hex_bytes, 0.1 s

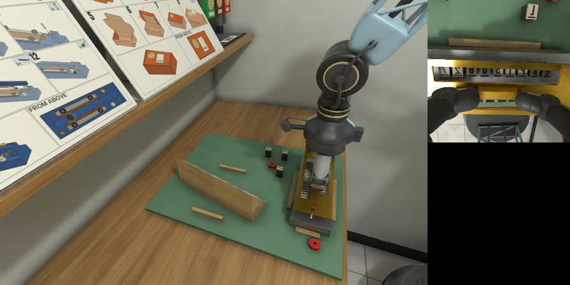R 237 418 446, 4 100 8, 40 -9 91, 40, tips 0 -34 160, 30 104 173, 0 29 161, -30 96 176. Camera 511, -4 56 83, 100 8 0

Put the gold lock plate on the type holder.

8027FC7FE81B8067FBD49800800800800800800800800800800800800
